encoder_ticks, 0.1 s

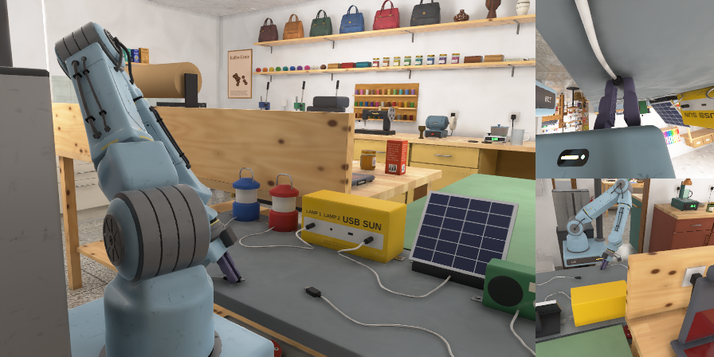R joints -79 48 -44 141 2 12 98, 340 133 15, 24 -47 -85, 89 46 -1, 11. Torso joints 515. Base. Camera -252 -448 379, 76 63 -18, 64 -77 2
1144,2599,1547,3654,2071,2182,3166,11,515,0,0,2048

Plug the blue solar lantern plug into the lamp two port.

1139,2594,1542,3658,2067,2180,3162,0,515,0,0,2048
